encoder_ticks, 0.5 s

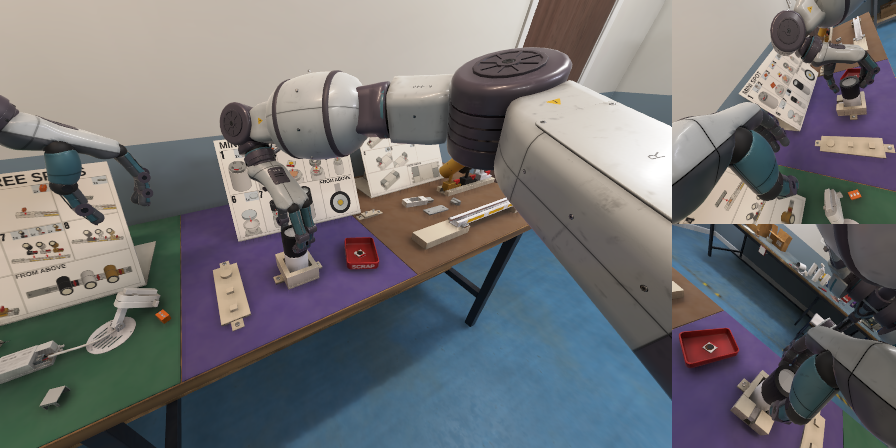R joints 140 12 -108 73 -52 112 32, 728 0 922, -1 1 -100, -89 -46 1, 57, tips 21 19 153, 34 96 154, 9 96 155. L joints 151 69 -101 107 101 -63 4, 729 315 1034, -1 0 -100, -81 58 1, 55, tips 22 -20 153, 33 -95 155, 9 -95 155. Torso joints 290. Base. Camera 263 -15 1258, 82 -15 -56, -18 -98 0
3642,2190,824,2884,1455,3327,2413,57,21,19,153,34,96,154,9,96,155,3763,2828,900,3267,3193,1336,2088,55,22,-20,153,33,-95,155,9,-95,155,290,0,0,2048

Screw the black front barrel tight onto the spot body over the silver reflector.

3700,2192,798,3090,1118,3310,1837,57,21,19,153,34,96,154,9,96,154,3760,2829,899,3269,3191,1339,2089,55,22,-20,153,34,-96,154,9,-96,154,293,0,0,2048
